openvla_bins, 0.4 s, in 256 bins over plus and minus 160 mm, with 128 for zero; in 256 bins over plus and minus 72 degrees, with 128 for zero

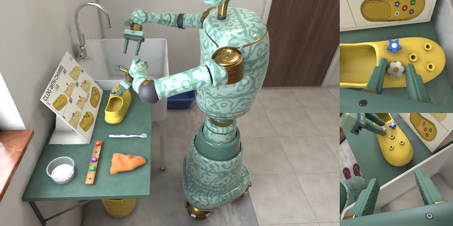R -219 -341 1535, -21 98 -1, -95 -21 23, 60. L -259 -114 1436, -55 49 68, 34 -60 72, 32. Base. Camera 939, 0 -77 -64

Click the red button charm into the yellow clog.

128 128 128 128 128 128 138 124 120 100 128 126 126 73 128 128 128
